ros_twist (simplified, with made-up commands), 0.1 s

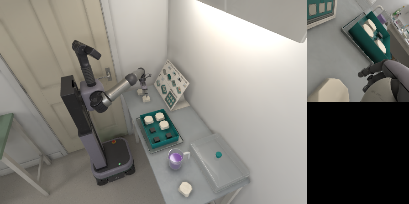R 472 52 78, 0 0 -100, -13 -99 0, 52, tips 12 -5 104, 12 83 105, 6 36 63, -8 34 56. Base. Camera 132 -1125 1099, 24 69 -68, 93 -36 -3

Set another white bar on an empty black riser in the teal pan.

twist: {linear: {x: 0.006, y: -0.006, z: -0.091}, angular: {x: 0.00, y: 0.01, z: -0.09}}
gripper: {position: 0.057}
thumb: {thumb_x: 0.000, thumb_y: 0.000, thumb_z: 0.000}
index: {index_x: 0.000, index_y: 0.000, index_z: 0.000}
middle: {middle_x: 0.000, middle_y: 0.000, middle_z: 0.000}
ring: {ring_x: 0.000, ring_y: 0.000, ring_z: 0.000}
cmd_vel: {linear: {x: 0.000, y: 0.000}, angular: {z: 0.00}}
